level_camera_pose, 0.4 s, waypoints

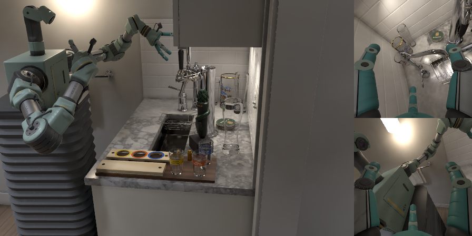R -390 277 1394, -26 1 97, 53 84 13, 142, tips 0 -82 147, 71 41 147, -71 41 147. L -34 322 1806, 81 57 -13, -16 0 -99, 142, tips 0 82 147, 71 -41 147, -71 -41 147. Base. Camera 678, -1 37 93, 100 2 0
R403569599474501597553584513142t500500500i500500500m500500500 L492581702581557487484500401142t500500500i500500500m500500500 B500500500

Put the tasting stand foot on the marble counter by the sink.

R424559596510475596503597525142 L492580702
